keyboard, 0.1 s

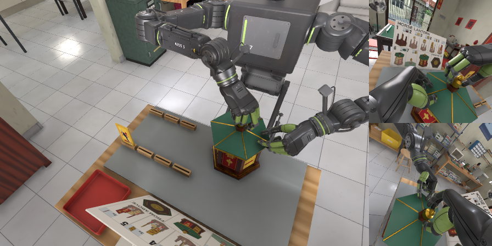R 138 504 422, 2 100 -2, 63 -3 -78, 37, tips 15 20 124, 23 73 125, 6 73 125, -10 40 66, -22 39 59. L 201 546 384, -73 52 44, 51 -1 86, 9, tips 15 -30 125, 15 -63 125, 6 -44 74, -10 -40 66, -21 -39 60. Base. Camera 732, -6 76 64, 100 8 0

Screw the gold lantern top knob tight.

R> w1 q10 x1 L> x1
